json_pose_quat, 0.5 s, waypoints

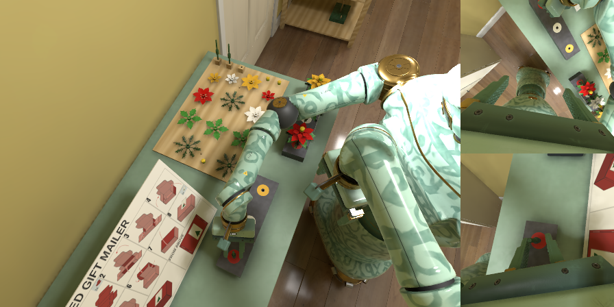R 651 58 820, 15 47 -87, 95 -30 0, 32. L 412 28 1071, 0 0 -100, 0 -100 0, 110. Base. Camera 658 184 1696, -7 -45 -89, -97 24 -4
{"right": {"position": [0.651, 0.058, 0.820], "rotation": [0.153, -0.781, -0.570, -0.207], "gripper": 0.032}, "left": {"position": [0.412, 0.028, 1.071], "rotation": [0.000, 1.000, 0.001, -0.001], "gripper": 0.110}, "base": [0.000, 0.000, 0.000]}

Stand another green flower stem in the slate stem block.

{"right": {"position": [0.637, -0.010, 0.889], "rotation": [0.143, -0.804, -0.536, -0.215]}, "left": {"position": [0.411, 0.028, 1.071], "rotation": [0.000, 1.000, 0.001, 0.000]}}
